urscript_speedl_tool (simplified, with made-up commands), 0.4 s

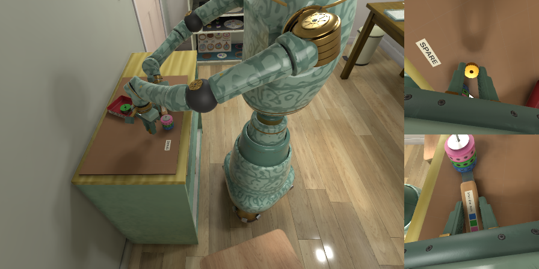R -225 700 800, 22 71 -67, -95 0 -31, 27. L -254 675 643, 0 100 0, -79 0 62, 23. Base. Camera 728, -4 74 67, 100 6 0

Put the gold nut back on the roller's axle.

right: speedl(in_tool([0.000, 0.000, 0.000, 0.00, 0.00, 0.00]), a=5)
right: rq_move(255)
left: speedl(in_tool([-0.059, -0.009, -0.065, 0.00, 0.00, -0.70]), a=5)
left: rq_move(255)
set_base([0.000, 0.000, 0.000])
